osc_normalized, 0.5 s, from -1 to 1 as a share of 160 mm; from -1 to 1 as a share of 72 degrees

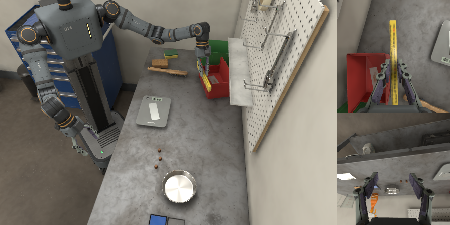R 634 -215 150, 36 25 -90, -57 82 0, 80. L 596 476 186, 36 -12 -93, -44 -90 -6, 16. Camera 1287 -267 1003, -53 39 -76, 59 81 0

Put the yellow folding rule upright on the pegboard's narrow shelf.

[0.000, 0.000, 0.000, 0.000, 0.000, 0.000, -0.52, 0.021, 0.347, 0.615, 0.064, -0.049, -0.132, 0.87]
